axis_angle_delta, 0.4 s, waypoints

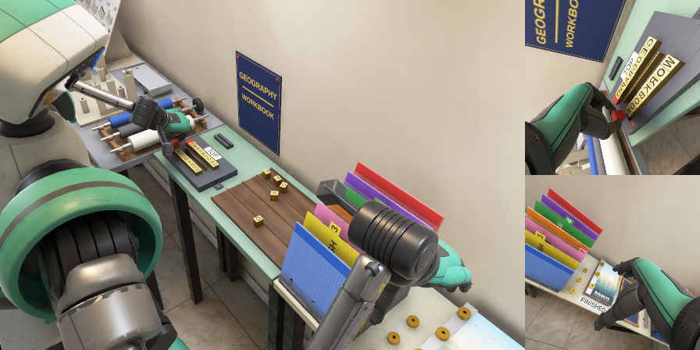R 380 -459 1093, 0 0 -100, 100 0 0, 96, tips 15 -12 123, 21 106 124, 4 106 125, -13 107 122, -28 104 102. L 403 369 860, -2 50 -87, -100 -2 1, 7, tips 15 -32 124, 15 -62 125, 7 -45 62, -10 -42 56, -22 -42 51. Base. Camera 24 -621 1585, 44 63 -64, 82 -58 0

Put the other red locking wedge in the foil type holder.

right position: 0.0 0.0 0.0
left position: -0.1 0.2 -1.1; rotation: 0.28 0.28 0.92 1.0; gripper: 0.0; thumb: 0.1 -1.1 -0.3; index: 0.2 1.1 -0.3; middle: 0.0 0.0 0.0; ring: 0.0 0.0 0.0; little: 0.0 0.0 0.0
base: 0.0 0.0 0.0
